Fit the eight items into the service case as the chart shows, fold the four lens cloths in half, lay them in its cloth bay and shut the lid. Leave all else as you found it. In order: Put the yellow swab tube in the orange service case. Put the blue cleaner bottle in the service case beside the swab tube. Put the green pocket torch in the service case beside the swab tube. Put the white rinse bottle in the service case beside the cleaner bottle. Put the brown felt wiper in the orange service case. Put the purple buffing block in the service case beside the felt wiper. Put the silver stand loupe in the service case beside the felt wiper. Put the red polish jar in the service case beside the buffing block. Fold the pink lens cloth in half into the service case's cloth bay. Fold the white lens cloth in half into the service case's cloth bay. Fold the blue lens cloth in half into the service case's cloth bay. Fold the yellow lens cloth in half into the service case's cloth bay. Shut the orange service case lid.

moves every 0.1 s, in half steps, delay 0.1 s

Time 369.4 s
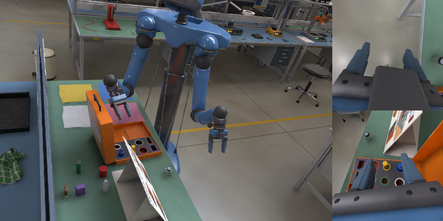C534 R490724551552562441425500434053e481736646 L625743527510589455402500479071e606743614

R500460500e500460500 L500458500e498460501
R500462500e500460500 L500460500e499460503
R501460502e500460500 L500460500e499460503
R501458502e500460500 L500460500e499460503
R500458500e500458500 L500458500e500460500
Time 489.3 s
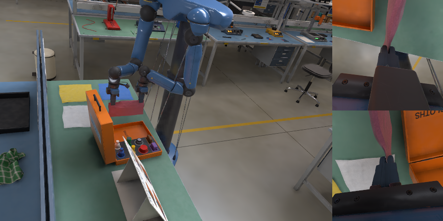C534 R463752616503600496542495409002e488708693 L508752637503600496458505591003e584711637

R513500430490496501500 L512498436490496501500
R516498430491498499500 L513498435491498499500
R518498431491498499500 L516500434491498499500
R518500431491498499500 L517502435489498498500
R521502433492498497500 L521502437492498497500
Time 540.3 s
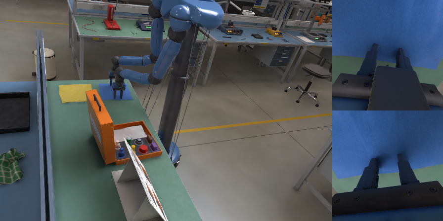C534 R446792748500600500405500469040e523713749 L461791701500600500595500531040e526711660

L502506500500500500490
L500506500500500500490
L500506498500500500490
L500506498
L500506498500500500503
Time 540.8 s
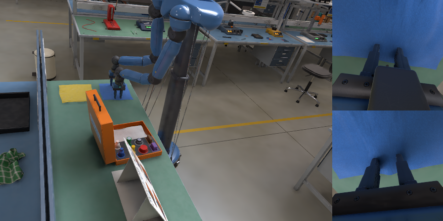C534 R446792748500600500405500469035e523713749 L461791701500600500595500531033e526711660

R500506500500500500490 L500506498500500500494
R500506500500500500490
R500506500500500500490
R500506500500500500497
R500506500500500500494 L500506498500500500491
hold
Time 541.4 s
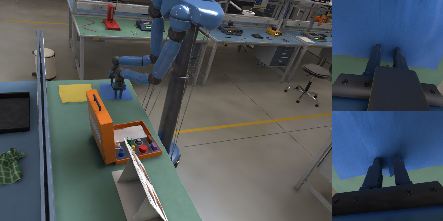C534 R446792748500600500405500469026e523713749 L462791701500600500595500531028e526711660

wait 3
L498504498
L498504498500500500503
R498500500 L498500500
hold
hold
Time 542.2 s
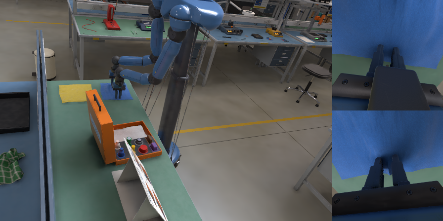C534 R446792748500600500405500469020e524713749 L462791701500600500595500531019e526711659

hold
hold
R500500500500500500504
R500498500 L500498500500500500504
R498494500500500500530 L500494500500500500527
R500494500 L500492500
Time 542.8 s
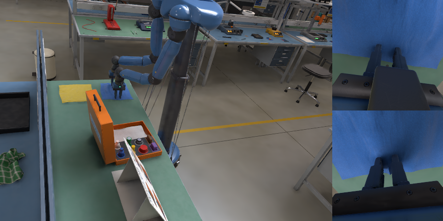C534 R446791748500600500405500469020e524713749 L461791701500600500595500531027e526711659

R500494500 L500494500
hold
R500498500 L500498500
hold
hold
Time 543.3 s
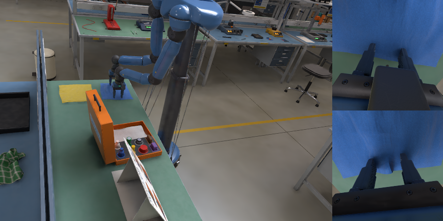C534 R446790748500600500405500469050e524713749 L461790701500600500595500531050e526711659

hold
hold
R502500500
hold
R502500500
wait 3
R501504504500502500500 L499504504500502500500
